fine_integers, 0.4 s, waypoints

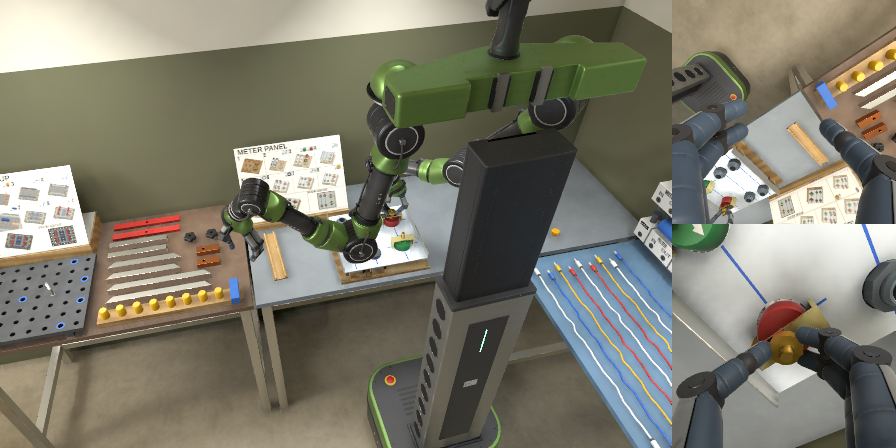R 479 53 113, 1 0 -100, 54 84 1, 19, tips 0 -18 144, 12 18 145, -12 18 146. L 152 635 379, 0 0 -100, 67 74 0, 64, tips 0 41 145, 12 -40 146, -12 -40 146. Base. Camera -908 614 1423, 71 -17 -68, -25 -97 -2
47893,5325,11264,8741,30058,98,1907,0,-1819,14420,1152,1835,14547,-1151,1759,14565,15165,63536,37881,-11307,-29282,34,6372,0,4096,14523,1152,-3987,14646,-1151,-3985,14637,0,0,0

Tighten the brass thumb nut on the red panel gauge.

47930,5325,11390,11958,29067,62,433,0,-415,13836,1151,816,14195,-1152,582,14178,15156,63539,37880,-11306,-29280,56,6399,0,4121,14524,1152,-3968,14650,-1151,-3966,14641,9,2,0
